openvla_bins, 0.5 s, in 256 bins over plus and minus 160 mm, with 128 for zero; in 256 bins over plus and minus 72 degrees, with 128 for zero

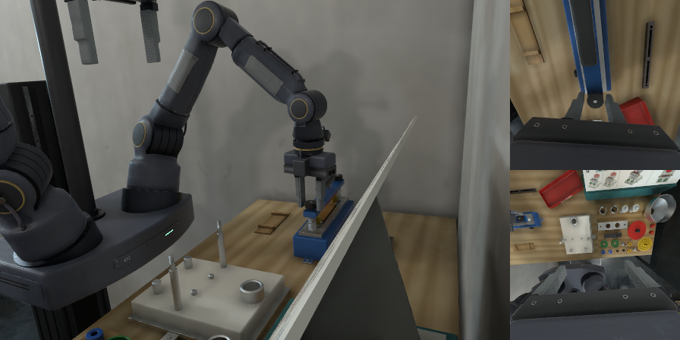R -183 -161 525, 7 96 26, -44 26 -86, 110. L 130 77 874, 7 96 26, 78 11 -62, 39. Base. Camera 445, -7 -96 -26

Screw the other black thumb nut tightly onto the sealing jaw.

128 128 128 128 128 128 255 128 128 127 120 27 101 90 128 128 128
